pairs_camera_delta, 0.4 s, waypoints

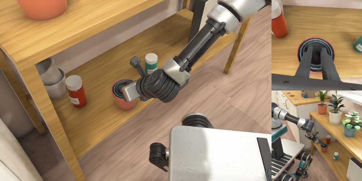R -36 -13 868, -39 0 92, 84 -41 35, 21. Camera 755, 0 -66 -75

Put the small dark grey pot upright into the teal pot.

position x=+38 y=+18 z=-70 rotation rx=+0.4 ry=+0.0 rz=+0.0
